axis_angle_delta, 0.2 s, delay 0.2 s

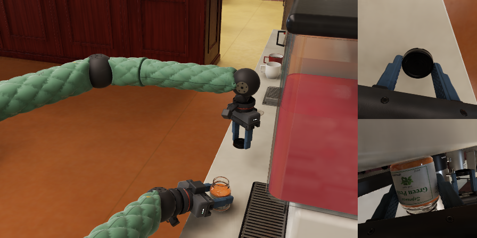R 803 521 42, 62 74 -24, -77 64 0, 58. L 814 750 85, 2 1 -100, -76 65 -1, 49. Camera 961 -311 738, -29 83 -48, 95 32 0

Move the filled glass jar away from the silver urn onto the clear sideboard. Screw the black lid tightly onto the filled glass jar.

right position: 0.0 0.0 0.0; rotation: -0.20 0.98 0.01 0.1; gripper: 4.8
left position: -0.5 -9.5 2.9; rotation: -0.04 0.01 1.00 17.9; gripper: 3.9
